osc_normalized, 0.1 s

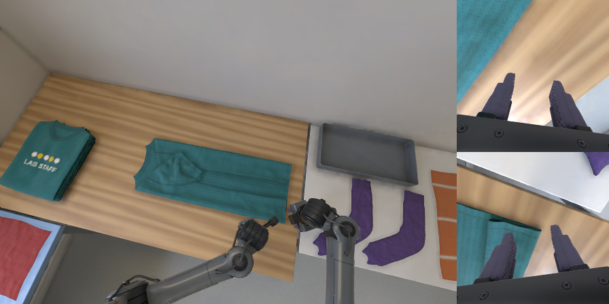R 279 -253 87, 0 0 -100, -94 -34 0, 50. L 214 -70 86, 0 0 -100, -94 -34 0, 50. Base. Head 2 69. Camera 216 2 936, 36 1 -93, 3 -100 0

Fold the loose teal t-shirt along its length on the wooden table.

[0.000, 0.000, 0.000, 0.000, 0.000, 0.000, -0.06, 0.000, 0.000, 0.000, 0.000, 0.000, 0.000, -0.06, -0.016, -0.126, 0.083, 0.000, 0.000]
